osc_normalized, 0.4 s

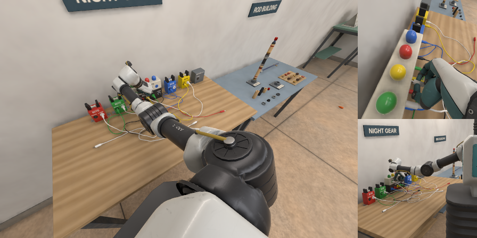R 643 -450 99, 42 3 -91, -43 -88 -22, 0, tips 17 35 106, 19 55 108, 6 45 63, -10 43 57, -22 41 51. Base. Head -51 49. Camera 49 -64 627, 40 -52 -76, -78 -62 2

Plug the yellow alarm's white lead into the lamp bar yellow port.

[0.048, -0.022, 0.007, -0.001, -0.008, -0.002, 0.99, 0.000, 0.000, 0.000, 0.000, 0.000, 0.000, 0.000, 0.000, 0.000, 0.001, -0.001, -0.008, 0.000, 0.000, 0.000, -0.002, 0.001, 0.000, 0.000, 0.000]
